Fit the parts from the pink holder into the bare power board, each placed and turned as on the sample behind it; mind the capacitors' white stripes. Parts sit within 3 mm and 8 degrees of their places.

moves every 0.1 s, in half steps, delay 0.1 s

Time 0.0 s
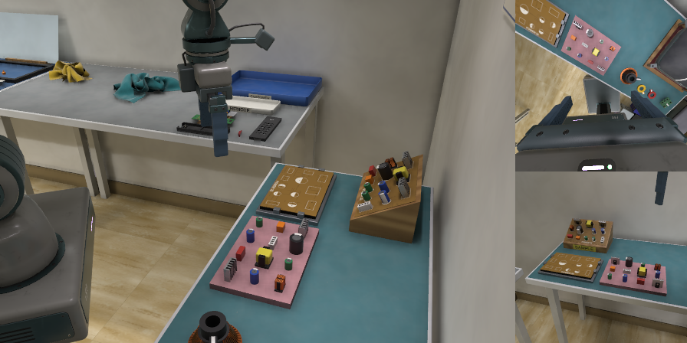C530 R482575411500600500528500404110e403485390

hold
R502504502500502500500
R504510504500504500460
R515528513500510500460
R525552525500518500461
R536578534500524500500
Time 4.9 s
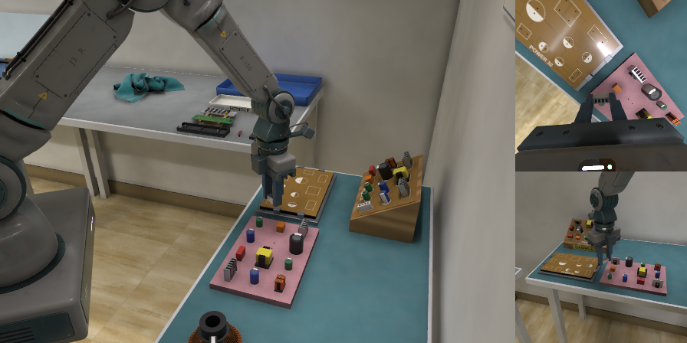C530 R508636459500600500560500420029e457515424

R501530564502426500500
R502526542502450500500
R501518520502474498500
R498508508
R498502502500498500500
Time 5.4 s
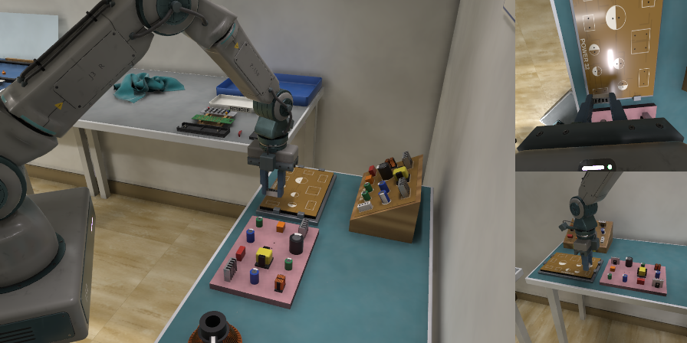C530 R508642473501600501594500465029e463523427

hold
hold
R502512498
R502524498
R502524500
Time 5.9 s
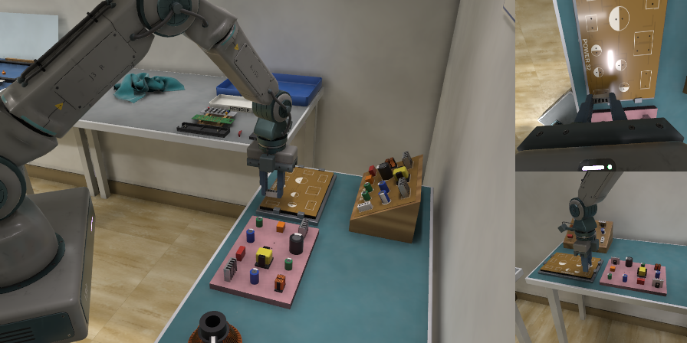C530 R508643473501600501594500466029e463524428

R500516500
R500512500
R500508500
R500508500
hold
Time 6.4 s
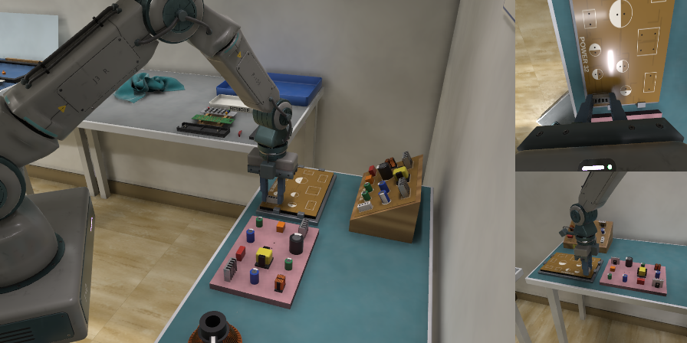C530 R509647474501600501594500466029e465526429

hold
R500518500
R500528500
R500526500
hold
R500514498
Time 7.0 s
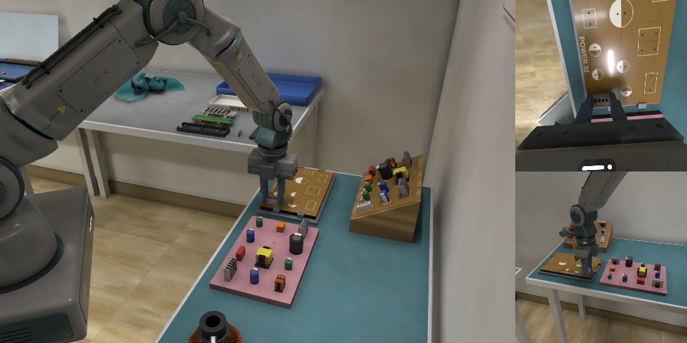C530 R509648474501600501594500466029e465527429

R500500498
R500498498
R500496500
hold
hold
R500496500500500500510
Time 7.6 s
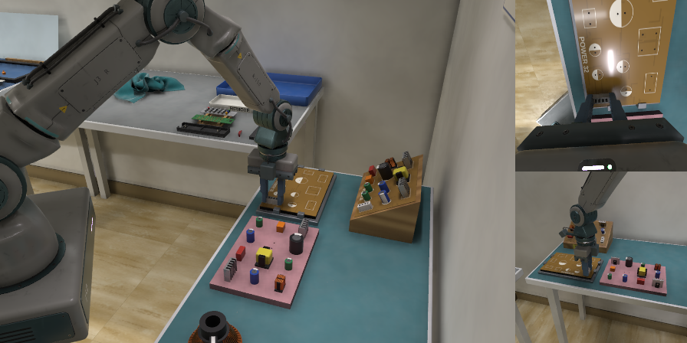C530 R509648474501600501594500466029e465527429

R500496500500500500509
hold
hold
R500496500
R500484498
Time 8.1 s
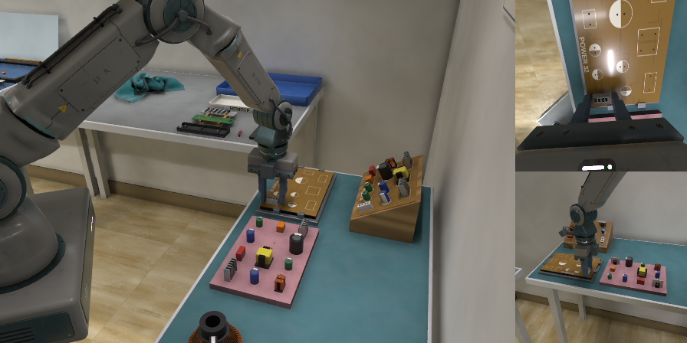C530 R509647474501600501594500466038e465526429

R502468492
R503452480
R506456458500500500490
R510474427
R513496411
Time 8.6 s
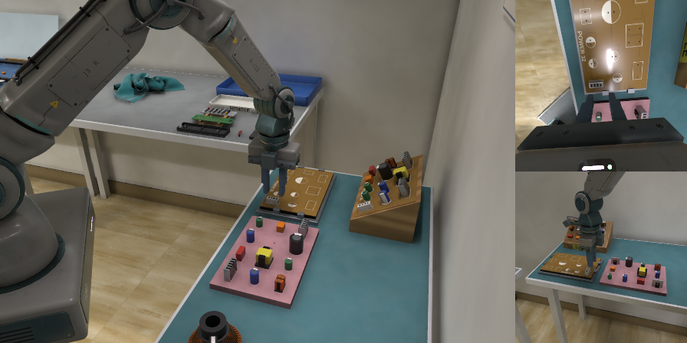C530 R510638467501600501594499466028e462520424

R513508409
R510512427
R506508456
R503506482
hold
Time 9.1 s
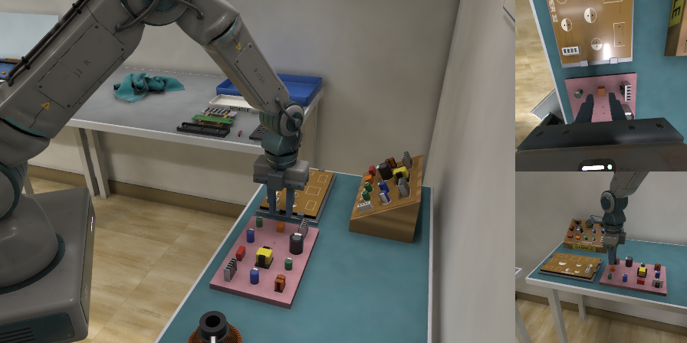C530 R513640448501600501594499466028e464516413

hold
hold
R500516500
R500534500
R500540500
R500536500
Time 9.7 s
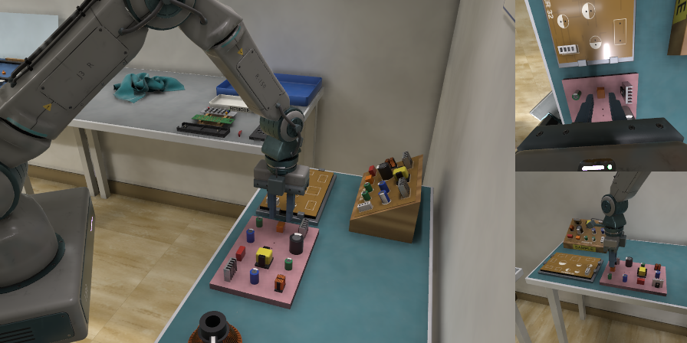C530 R513643448501600501594500466028e465519414

R500526500
R500516500
hold
hold
R500500500500500500472
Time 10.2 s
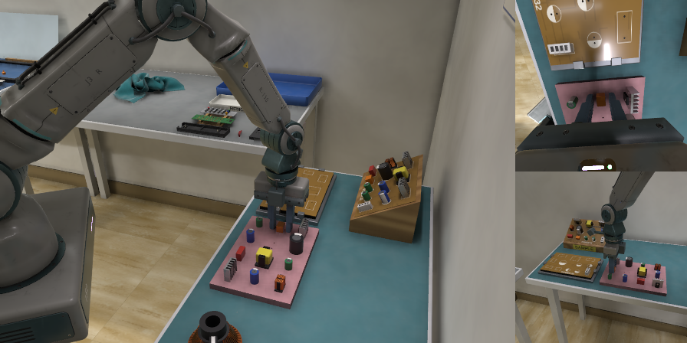C530 R513650448501600501594499466028e468522415

hold
hold
hold
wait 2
R500484498
R500464500
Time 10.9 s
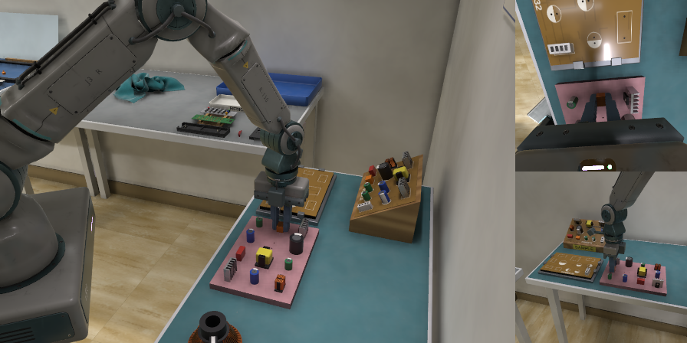C530 R513650448501600501594499466015e468522415

R500442502
R501432510
R504452538
R508480570
R511498604
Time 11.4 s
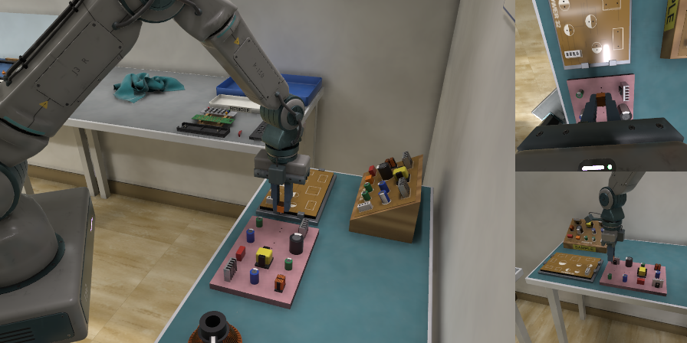C530 R513636452501600501594499466015e463516414

R515500627
R513502638500500500500
R513504640
R515514629
R512524614
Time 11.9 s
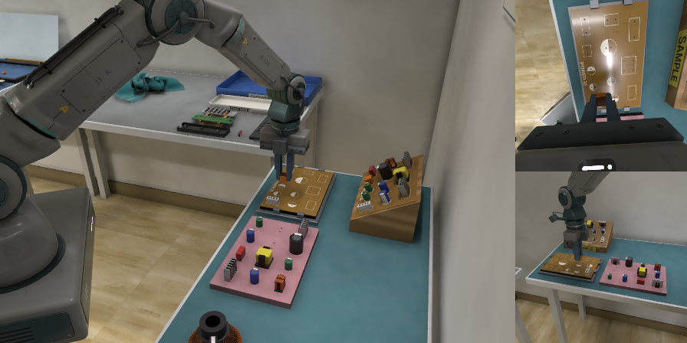C530 R516636485500600500594500466015e465529433

R510524578
R506518542
R503508514
hold
hold
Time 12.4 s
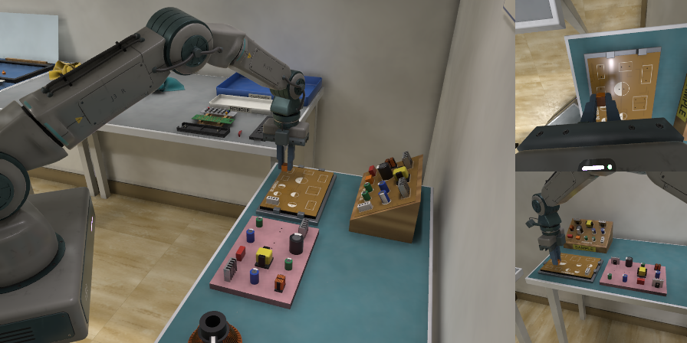C530 R518641504500600501594500466015e466544444

hold
R500500500
R500506500
R500514500
R500520500
R500518500
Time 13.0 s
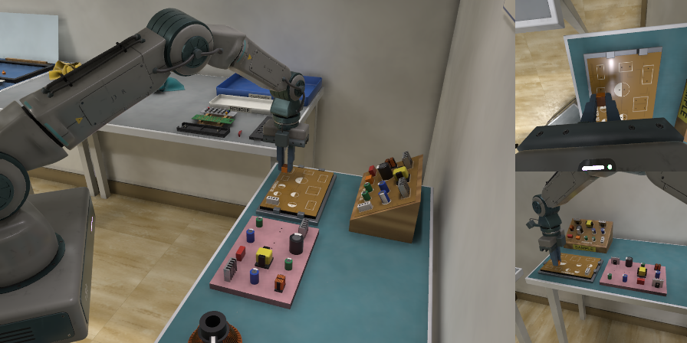C530 R518642504500600501594500466015e466544444

R502516500
R500516498
R500514498
R500510500
R500508500
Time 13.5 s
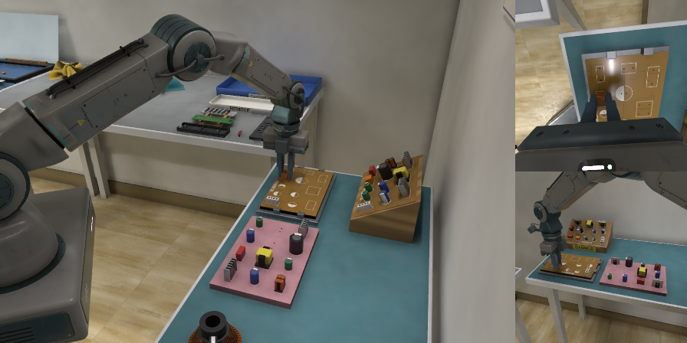C530 R518647504500600501594500466015e467547445

hold
hold
R500522500
R500534500
R500534498500500500500
hold
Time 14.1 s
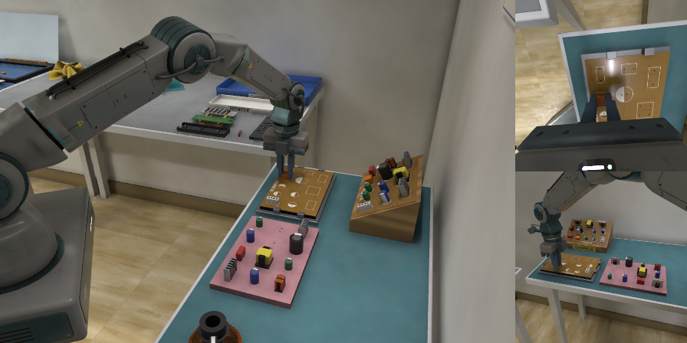C530 R518647504501600501594500466015e467548445

R500516498
R500500498
R500498498
R500496498
hold
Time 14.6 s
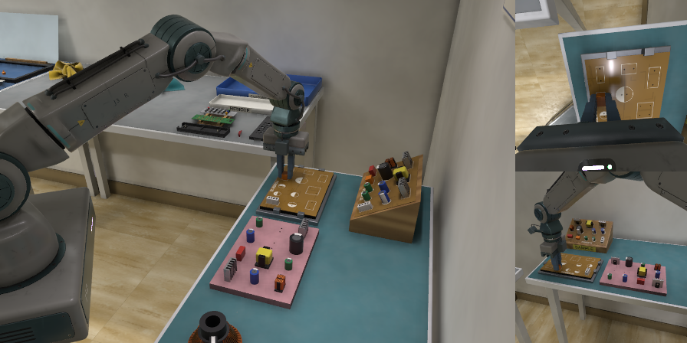C530 R518648504501600501594500466015e467547445

hold
R500496498500500500510
R500496498500500500509
hold
hold
R500494500
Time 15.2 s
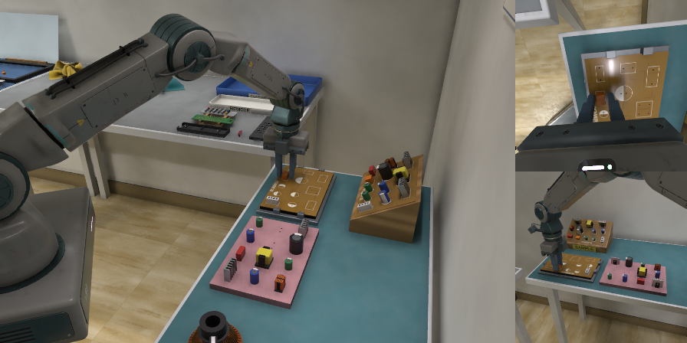C530 R518647504501600501594500466024e467546445

R500482500
R498468494
R493454482
R484456459
R474476427
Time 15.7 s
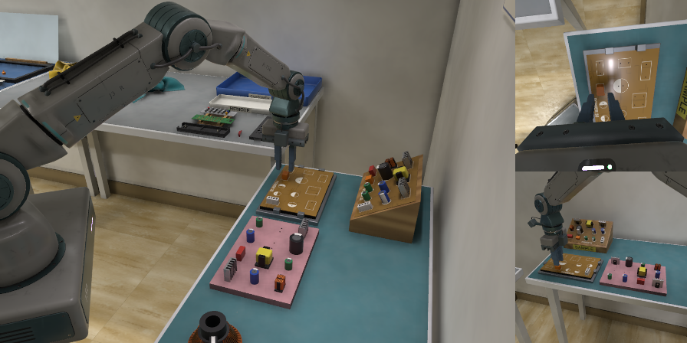C530 R517639501501600501594500466024e465541443

R465494402
R460498386
R456498380
R456500380498500502500
R456500380
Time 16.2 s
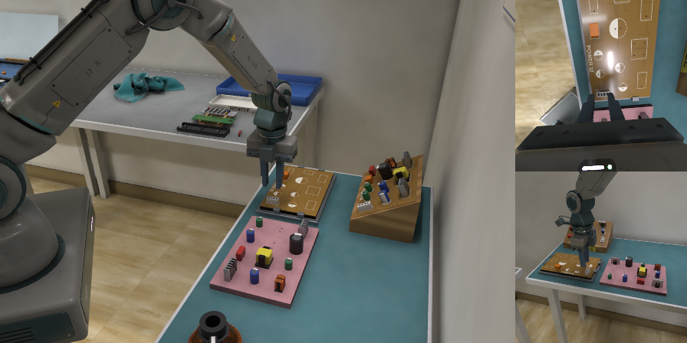C530 R507637472501600501594499466024e461521427

R456500380
R456500380
R458500382
R460502388
R463508400
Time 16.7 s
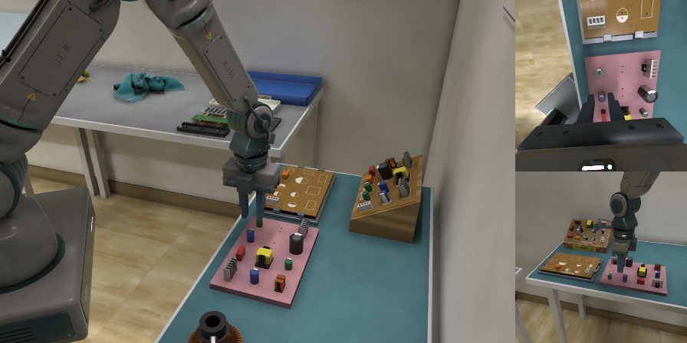C530 R496638440501600501594500466024e455508410

R472512425
R484512457
R493506480
R498502492
hold
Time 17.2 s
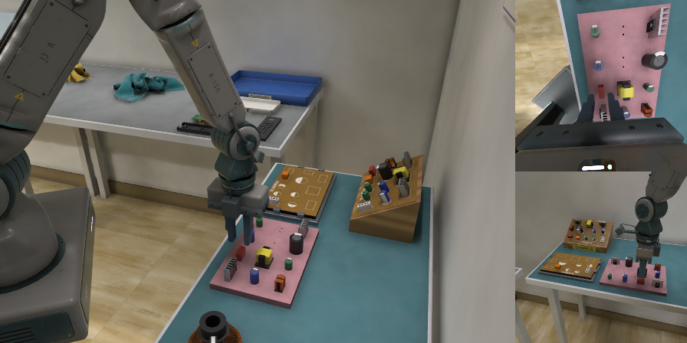C530 R491640425501600501594500466024e454505402

hold
hold
R500516502
R500534500
R502540500
R502534500
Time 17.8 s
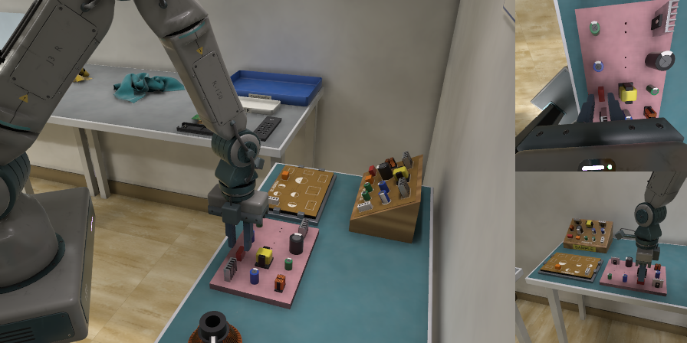C530 R491645425500600500594500466024e456507403

R500524500
R500514500
R500506500
hold
hold
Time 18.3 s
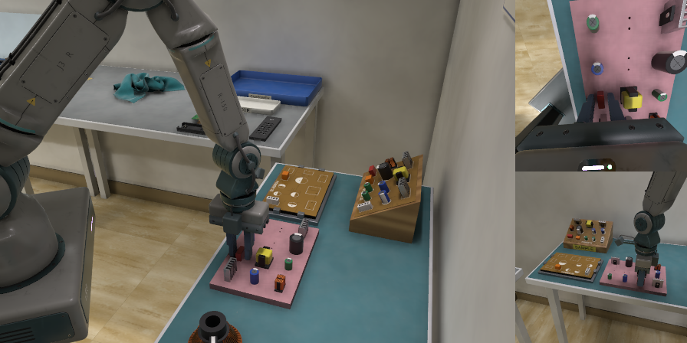C530 R491650425500600500594500466024e460511406

R500500500500500500476
hold
hold
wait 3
R500486500
R500468500
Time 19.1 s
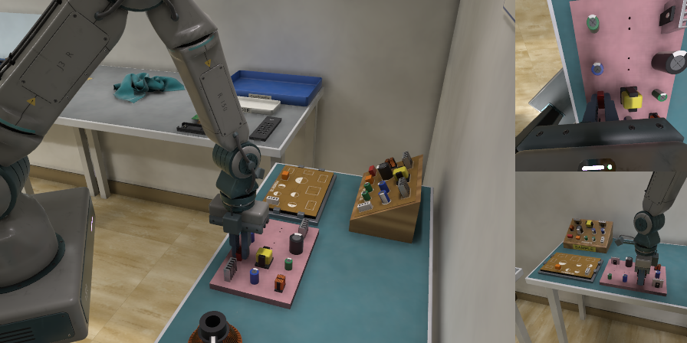C530 R491650425500600500594500466011e460511406

R500444500
R502432506
R509450528
R519478553
R532496586
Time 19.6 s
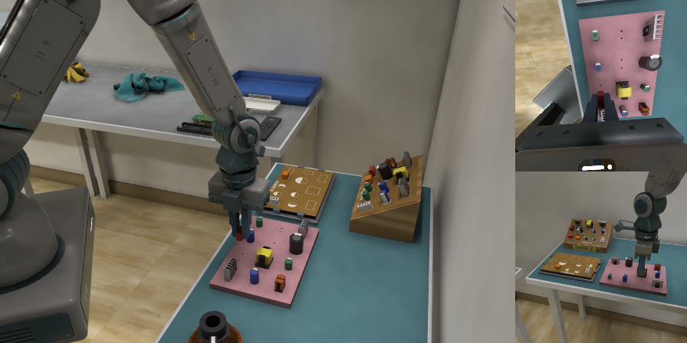C530 R492636428501600501594500466011e452503402

R542500610
R544500622
R546500624500500498500
R546500624
R546502624
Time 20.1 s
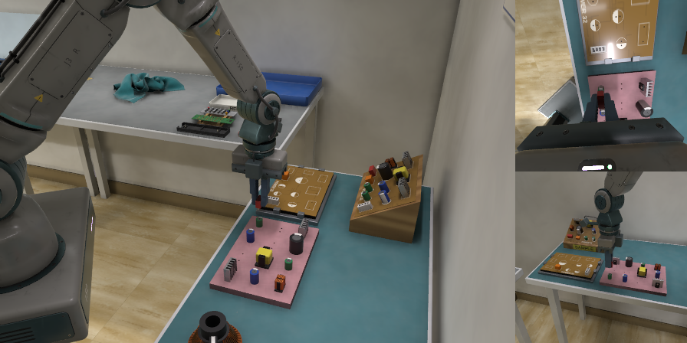C530 R502636457500600500594500466011e458512417

R546502624
R547500626
R547500626
R546504624
R544512614
